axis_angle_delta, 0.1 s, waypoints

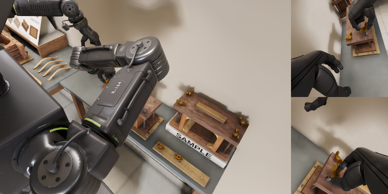R 419 158 180, 2 2 -100, 100 -1 2, 6, tips 13 26 104, 13 52 105, 6 38 52, -9 36 47, -18 35 43. L 463 325 234, -16 19 -97, -62 75 25, 40, tips 13 -13 104, 20 -65 105, 5 -66 105, -9 -34 55, -18 -33 50. Base. Camera 66 -385 761, 51 44 -74, 68 -73 3

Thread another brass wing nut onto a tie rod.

right position: -0.1 0.0 -0.6; rotation: 0.32 -0.95 0.04 0.4; gripper: 0.0; thumb: 0.2 1.3 -0.4; index: 0.2 -1.3 -0.4; middle: 0.0 0.0 0.0; ring: 0.0 0.0 0.0; little: 0.1 -0.1 0.1
left position: 0.0 0.0 0.0; rotation: -0.57 -0.68 0.46 0.4; gripper: 4.0; thumb: 0.0 0.0 0.0; middle: 0.0 0.0 0.0; ring: 0.0 0.0 0.0; little: 0.0 0.0 0.0
base: 0.0 0.0 0.0
